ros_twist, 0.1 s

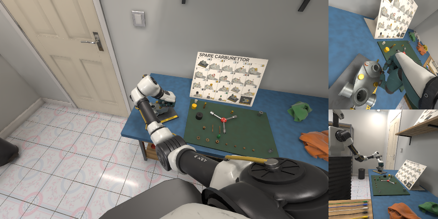R 541 -283 100, 0 1 -100, -4 -100 -1, 4, tips 17 33 106, 18 61 108, 7 43 74, -10 40 66, -22 40 59. Base. Head -26 49. Camera 69 -36 694, 58 -28 -76, -43 -90 1

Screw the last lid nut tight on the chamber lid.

twist: {linear: {x: 0.006, y: -0.009, z: 0.001}, angular: {x: -0.03, y: 0.00, z: 2.11}}
gripper: {position: 0.000}
thumb: {thumb_x: 0.005, thumb_y: 0.010, thumb_z: 0.000}
index: {index_x: 0.000, index_y: 0.000, index_z: 0.000}
middle: {middle_x: 0.000, middle_y: 0.000, middle_z: 0.000}
ring: {ring_x: 0.000, ring_y: 0.000, ring_z: 0.000}
little: {little_x: 0.000, little_y: 0.000, little_z: 0.000}
cmd_vel: {linear: {x: 0.000, y: 0.000}, angular: {z: 0.00}}
head: {pan: 0.00, tilt: 0.00}
